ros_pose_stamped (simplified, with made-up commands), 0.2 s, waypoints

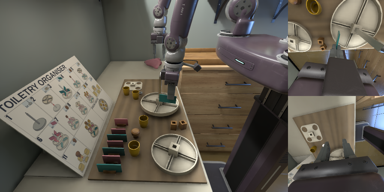R 389 -307 209, 0 0 -100, -100 0 0, 42. L 349 1 123, 0 1 -100, -25 -97 -1, 3. Base. Camera 437 529 449, 5 -85 -52, -100 -4 -2
right_pose: {position: {x: 0.3886, y: -0.3074, z: 0.2087}, orientation: {x: 0.707, y: -0.707, z: -0.002, w: 0.000}}
right_gripper: {position: 0.0416}
left_pose: {position: {x: 0.3490, y: 0.0013, z: 0.1234}, orientation: {x: -0.992, y: 0.127, z: 0.001, w: 0.005}}
left_gripper: {position: 0.0028}
base: {forward: 0.0000, left: 0.0000, turn_left: 0.000}

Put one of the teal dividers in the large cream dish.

right_pose: {position: {x: 0.3887, y: -0.3077, z: 0.2085}, orientation: {x: 0.707, y: -0.707, z: -0.002, w: 0.000}}
left_pose: {position: {x: 0.3281, y: -0.0344, z: 0.1122}, orientation: {x: -0.989, y: 0.146, z: 0.002, w: 0.001}}
left_gripper: {position: 0.0000}
base: {forward: 0.0001, left: 0.0001, turn_left: 0.000}
